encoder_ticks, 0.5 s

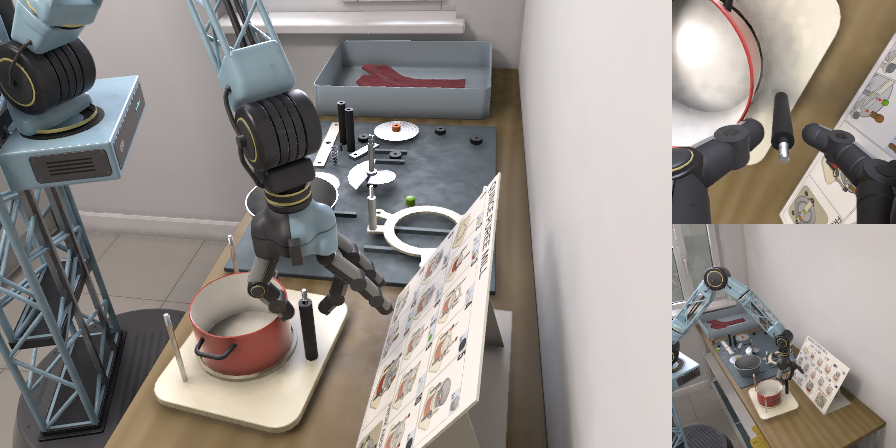R joints 33 37 -22 105 22 41 -66, 493 -497 123, 3 0 -100, 100 -2 3, 34, tips 0 -30 176, 30 110 169, 0 27 178, -30 111 168. Torso joints 485. Base. Camera 494 -1171 711, 6 83 -56, 99 -12 -7
2424,2473,1802,3239,2296,2513,1296,34,0,-30,176,30,110,169,0,27,178,-30,111,168,485,0,0,2048

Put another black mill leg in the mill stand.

2417,2451,1792,3234,2282,2540,1307,35,0,-31,176,30,124,158,0,28,178,-30,124,157,485,0,0,2048
